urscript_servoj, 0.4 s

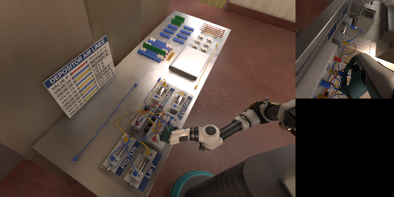R joints -36 27 119 -53 -36 8, 334 -400 941, 43 -82 -39, 89 46 2, 3, tips 18 34 106, 18 58 108, 7 45 63, -10 43 56, -22 42 51. Torso joints 411. Base. Camera 546 -93 1688, -20 -55 -81, -96 25 7
servoj([-0.6366, 0.4769, 2.0841, -0.9177, -0.6343, 0.1436])
rq_move(248)
set_thumb([0.018, 0.034, 0.106])
set_index([0.018, 0.058, 0.108])
set_middle([0.007, 0.045, 0.063])
set_ring([-0.010, 0.043, 0.056])
set_little([-0.022, 0.042, 0.051])
set_torso([0.411])
set_base([0.000, 0.000, 0.0000])

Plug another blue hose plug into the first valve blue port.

servoj([-0.6226, 0.4616, 2.0553, -0.9360, -0.6123, 0.1578])
rq_move(255)
set_thumb([0.018, 0.038, 0.104])
set_index([0.019, 0.054, 0.106])
set_middle([0.007, 0.045, 0.064])
set_ring([-0.011, 0.043, 0.057])
set_little([-0.021, 0.042, 0.051])
set_base([0.000, 0.000, -0.0002])
